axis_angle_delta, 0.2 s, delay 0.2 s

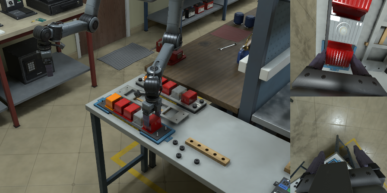R 540 -246 237, 0 0 -100, -63 -78 0, 94. L 438 335 66, -1 0 -100, -98 19 1, 74. Base. Camera 1625 1054 1154, -70 -45 -56, -53 85 -1

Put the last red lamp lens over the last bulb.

right position: 0.0 0.0 0.0
left position: 0.0 0.0 0.0; gripper: 8.5
base: 0.0 0.0 0.0
